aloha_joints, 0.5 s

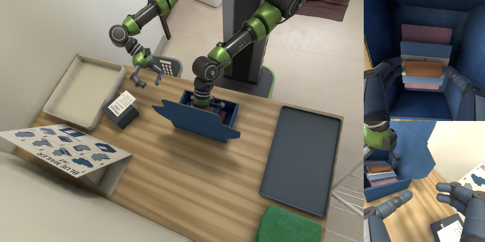R joints 29 -4 92 53 -102 -27, 516 -222 171, 76 58 -31, 64 -55 54, 42, tips 0 -30 129, 12 28 130, -12 29 130. L joints -31 8 77 -25 -52 -139, 518 -3 48, 0 0 -100, 100 0 0, 87, tips 0 51 146, 12 -52 146, -12 -52 147. Torso joints 761. Base. Camera 850 205 884, -30 -31 -90, -38 90 -19
[-0.550, 0.142, 1.346, -0.441, -0.916, -2.421, 0.69, 0.000, 0.051, 0.146, 0.012, -0.052, 0.146, -0.012, -0.052, 0.147, 0.498, -0.067, 1.608, 0.924, -1.785, -0.465, 0.33, 0.000, -0.030, 0.129, 0.012, 0.028, 0.130, -0.012, 0.029, 0.130, 0.761, 0.000, 0.000, 0.000]

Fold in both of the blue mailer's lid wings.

[-0.554, 0.120, 1.514, -0.404, -1.051, -2.487, 0.69, 0.000, 0.052, 0.146, 0.012, -0.051, 0.146, -0.012, -0.052, 0.147, 0.498, -0.067, 1.608, 0.924, -1.786, -0.466, 0.33, 0.000, -0.030, 0.129, 0.012, 0.029, 0.130, -0.012, 0.030, 0.130, 0.761, 0.000, 0.000, 0.000]
